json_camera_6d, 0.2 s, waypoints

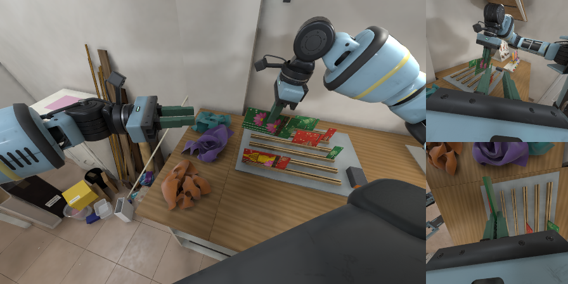R 177 -72 477, -13 67 73, 22 -70 68, 3. L -55 -61 369, 99 -7 12, 13 72 -68, 26. Base. Camera 511, 0 -68 -73
{"right": {"position": [0.177, -0.072, 0.477], "rotation": [-0.966, -0.252, 0.053, 0.220, -0.701, 0.678], "gripper": 0.003}, "left": {"position": [-0.055, -0.061, 0.369], "rotation": [0.041, -0.686, -0.726, 0.130, 0.725, -0.677], "gripper": 0.026}, "base": [0.000, 0.000, 0.000]}

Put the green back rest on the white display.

{"right": {"position": [0.161, -0.079, 0.457], "rotation": [-0.946, -0.313, -0.088, 0.165, -0.695, 0.700], "gripper": 0.000}, "left": {"position": [-0.055, -0.061, 0.368], "rotation": [0.041, -0.686, -0.727, 0.130, 0.725, -0.677], "gripper": 0.026}, "base": [0.000, 0.000, 0.000]}
